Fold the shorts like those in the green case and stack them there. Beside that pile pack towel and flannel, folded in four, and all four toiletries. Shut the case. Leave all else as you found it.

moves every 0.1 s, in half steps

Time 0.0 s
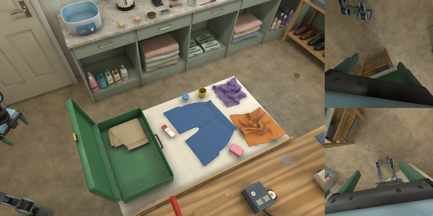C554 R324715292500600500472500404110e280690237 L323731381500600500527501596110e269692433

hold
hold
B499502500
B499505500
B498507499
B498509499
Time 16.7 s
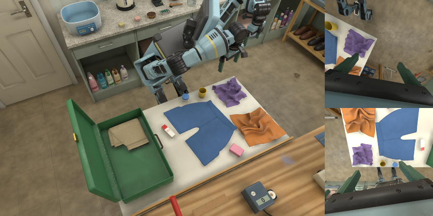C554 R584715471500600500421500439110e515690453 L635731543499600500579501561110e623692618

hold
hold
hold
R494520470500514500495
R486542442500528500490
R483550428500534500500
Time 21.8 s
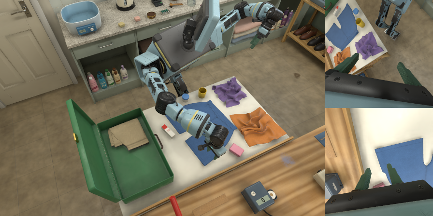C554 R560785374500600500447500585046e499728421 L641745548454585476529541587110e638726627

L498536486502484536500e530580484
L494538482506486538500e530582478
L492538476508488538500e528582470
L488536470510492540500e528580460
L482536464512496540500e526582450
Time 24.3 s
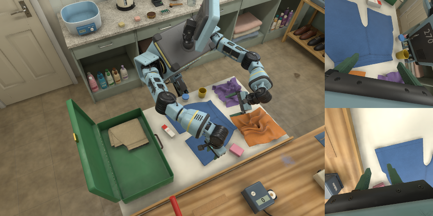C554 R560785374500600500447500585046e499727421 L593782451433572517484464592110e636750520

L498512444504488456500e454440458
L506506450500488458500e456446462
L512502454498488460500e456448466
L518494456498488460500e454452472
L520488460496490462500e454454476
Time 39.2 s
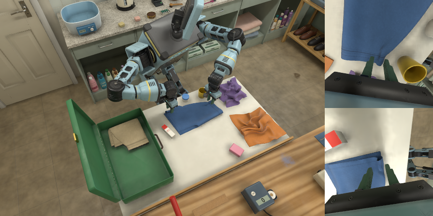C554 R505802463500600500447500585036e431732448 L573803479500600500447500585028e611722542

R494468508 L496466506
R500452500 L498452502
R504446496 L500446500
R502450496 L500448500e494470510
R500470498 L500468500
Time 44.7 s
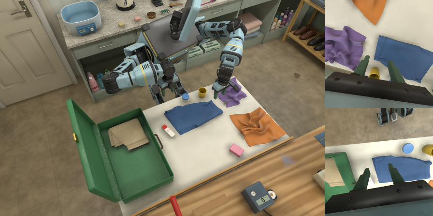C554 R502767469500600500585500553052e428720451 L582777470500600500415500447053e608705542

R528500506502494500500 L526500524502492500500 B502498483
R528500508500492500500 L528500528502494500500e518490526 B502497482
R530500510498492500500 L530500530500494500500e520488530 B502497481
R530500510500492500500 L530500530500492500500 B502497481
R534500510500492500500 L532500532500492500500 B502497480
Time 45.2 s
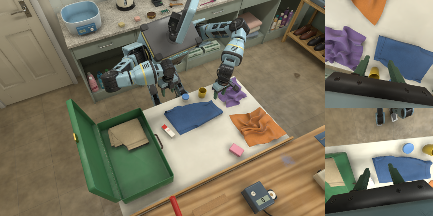C554 R502767469500600500585500553052e428718452 L582777470500600500415500447053e611703540

R536500508500492500500 L534500534500492500500 B502497479
R534500510500492500500 L534500534500492500500 B502497478
R536500510500490498500 L536500534500490500500 B502497478
R538500510500490498500e538488496 L536500536500490500500 B502497477
R538500510500490500500 L536500538500490500500 B502497476
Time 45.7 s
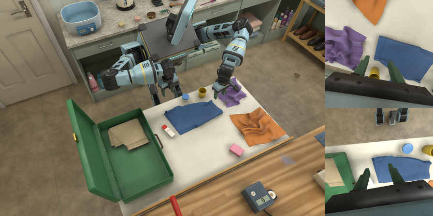C554 R502767469500600500585500553052e427716454 L582777470500600500415500447053e615701538

R538500510500490500500 L538500538502490500500 B503496476
R538500512500492500500 L538500536502490500500e524494540 B503496476
R538500510500492500500 L538502536500490500500e524494542 B503497476
R540500512500490500500 L538500538500490500500e528496544 B502497475
R542500512500490500500 L540500540500492500500e530500544 B502496475
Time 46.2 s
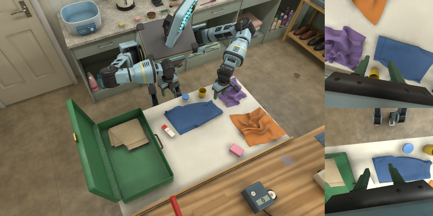C554 R502767469500600500585500553052e427714456 L582777470500600500416500447053e618700536

R540500512500490500500 L538500540500492500500 B502496475
R538500510500490498500 L538500538502490500500 B503496476
R540500510500490498500 L538500538502490500500 B503497476
R540500510500490500500 L538502538500490500500e536520544 B503497476
R540500512500490500500 L538502538500490500500e540530544 B502497476
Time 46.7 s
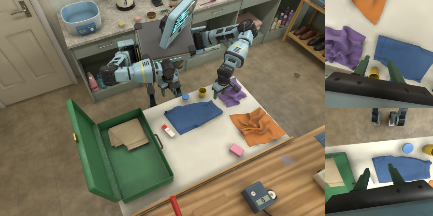C554 R502767469500600500585500553052e426713459 L582777470500600500415500447053e622703534

R538500512500490500500 L538500538500490500500e540536542 B502496476
R536500510500492500500 L536500536500490500500e538534542 B502496476
R536500510500492500500 L534500536502492500500e534532540 B503497477
R536502510500490500500 L534502534502492500500e532536538 B502497478
R536500510500490500500 L534502532500492500500e530534540 B502497479
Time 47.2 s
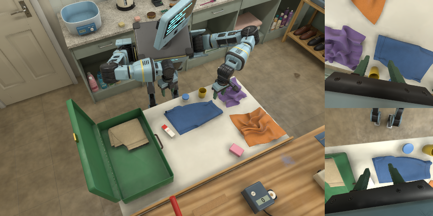C554 R502767469500600500585500553052e426712462 L581777470500600500415500447053e628712532

R532498510500492500500 L532500532500492500500e528532540 B502497480
R530500508500492500500 L530498532500492500500e524532536 B502497480
R530502508500492500500 L530502530502492500500e522532534 B502497481
R530500508500494498500 L528502528502492500500e520532532 B502498482
R526498508500494498500 L526500526500494500500e518532530 B502498484
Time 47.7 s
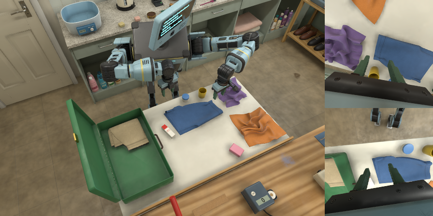C554 R502767469500600500585500553052e425712465 L581777470500600500415500447053e630721530

R526500506500494500500 L526500524500494500500e516528530 B502498484
R524500506500494500500 L524500522500494500500e514526528 B501498485
R520500506500494500500 L520500520500494500500e512524524 B501498486
R518500506 L518500520e510522522 B501498488
R518502506500496500500 L518502518500496498500e508518520 B501498489
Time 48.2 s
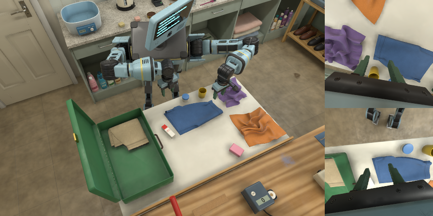C554 R502767469500600500585500553052e425712468 L581777470499600500415499447053e631728529

R516500504500496500500 L516502514500496500500e508520518 B501499490
R514498502500496500500 L512500512500496500500 B501499492
R512500502 L512500510 B501499493
R508500502500498500500 L510500508500498500500 B501499494
R506500502 L506500506 B501499496
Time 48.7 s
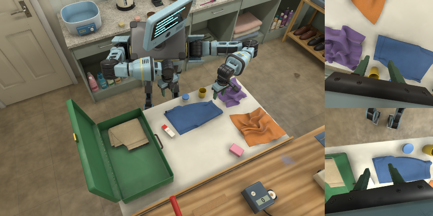C554 R502767469500600500585500553052e425712469 L581777470500600500415500447053e631733529

L504500504 B500499497
R504500502
L500500502
hold
hold
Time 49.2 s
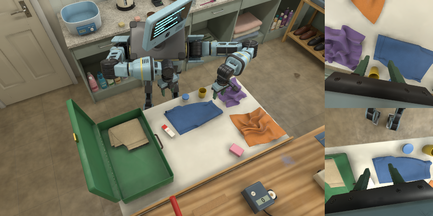C554 R502767469500600500585500552052e425712470 L581777470500600500415500447053e631733529

hold
hold
L500524500498500502500
L500550498498500504500e508534508
L500560498498500506500e506538508
L500560498496498506500e506532512
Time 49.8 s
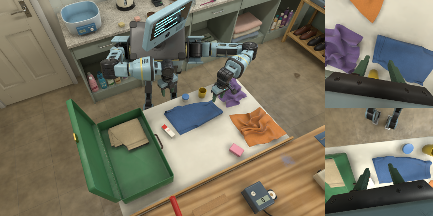C554 R502767469500600500585500552052e425712470 L581786469497600499415497448053e632739530

L500558498496498504500e506524512
L500558498496500504500e506520510
L498558498496500504500e502516510
L498556498496500504500e502514508
L500544498498500504500
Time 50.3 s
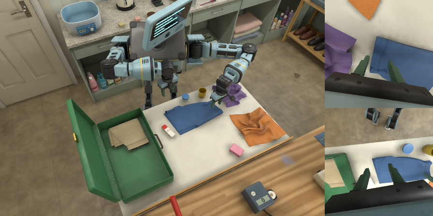C554 R502767469500600500585500552052e425712470 L581802469493600495415491447053e633744532

L500530500
L500524500
L500524500
L502518500
L500512500
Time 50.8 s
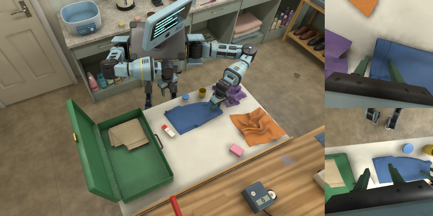C554 R502767469500600500585500552052e425712470 L581809469492600495415490448053e633745532

L500506500
hold
hold
L498506500500500502494
L496506498498500502490
L494506496
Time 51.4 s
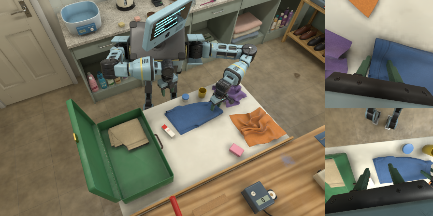C554 R502767469500600500585500553052e425712470 L581809469492600495415490447044e633745532

L492506496498500504490
L492506494498500504490
L494504496500500504497
L494504496
L492504496498500504490
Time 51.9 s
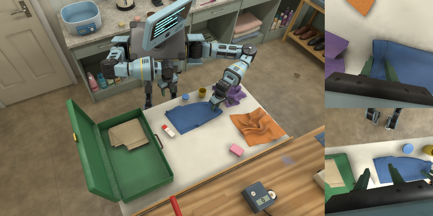C554 R502767469500600500585500552052e425712470 L579809468490599494416488447033e633745532

L492504496
L496504496498500502497
L496504496
L496504498500500502495
L494504496500500502500
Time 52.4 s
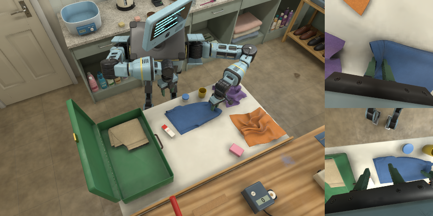C554 R502767469500600500585500552052e425712470 L578809467488599492416485448018e633745531

L496504498500500502495
L494502498
L494504496498500502493
L494504496498500502493
L494504498500500502495
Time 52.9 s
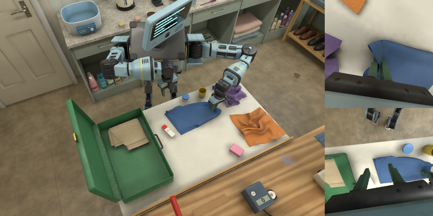C554 R502767469500600500585500552052e425712470 L577808466486599491416483448009e633745531

hold
hold
hold
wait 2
R488502508 L494486496502500498500
R476504516 L488466492504500496500
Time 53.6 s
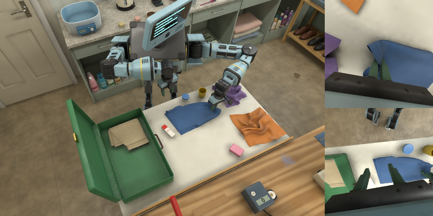C554 R501767470500600500585500552052e424712470 L576807466486599491416483448006e633744530

R470502520 L482458490504500494500
R470502522 L480458488504500494500
R472502522 L478460486504500494500
R472504520 L476462484504500494500
R470504520 L474462484504500494500
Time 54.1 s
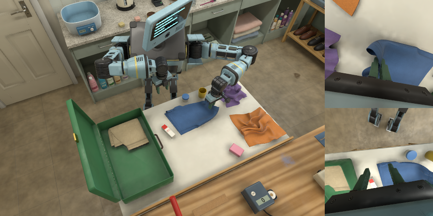C554 R493768475500600500585500552052e416712470 L570796462491599494416490447006e630738520

R470504522 L472464484504500494500
R472502522 L472466482504500494500
R472504520 L470466482504500494500
R470504520 L470468482504500494500
R470504520 L468470480504500494500e472466458
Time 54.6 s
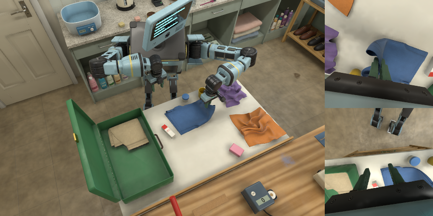C554 R485769481500600500585500552052e409712472 L562787457497600498415497447006e624731508

R472502520 L468472480504500494500
R472502520 L468472478504500494500
R472504522 L466474478504500496500
R472504520 L466474480504500496500
R482502512 L464476478504500494500
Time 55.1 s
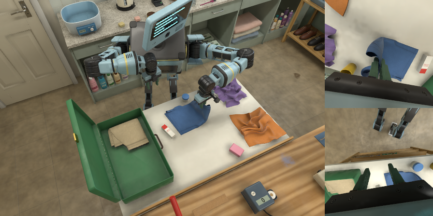C554 R477770487500600500585500553052e401711473 L553779452502600502415503447006e615724497

L464478478504500494500
L464484476502500494500
R502500500 L464488476502500494500
L462496476504500494500
L462504476504500494500e452488464
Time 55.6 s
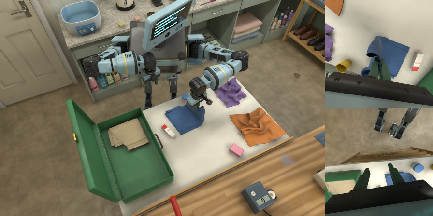C554 R477770487500600500585500553052e401711474 L543775446508600505416509447006e603719487

L462510476504500494500e452490466
L464512478504500494500e452492468
L464516478502500494500e452498468
L466518478502500494500
L466520478504500494500
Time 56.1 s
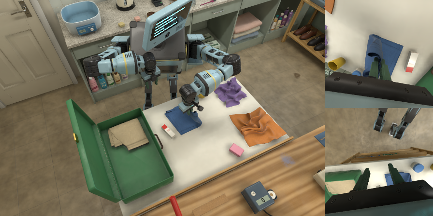C554 R477770487500600500585500552052e401712474 L533779439514599508417516447006e590718478

L468520480504500494500
L468522480504500494500
L470524480502500494500
L470526482502500494500
L470526482504500494500
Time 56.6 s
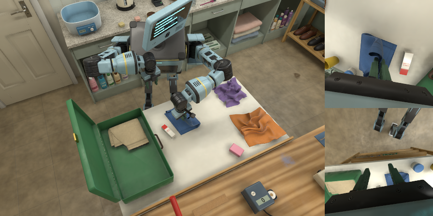C554 R477770487500600500585500552052e401712474 L524786434519597512418522448006e578721471

L472526482504500494500
L474528482504500494500
L476530484504500494500
L476532484502502494500
L478532486502500494500
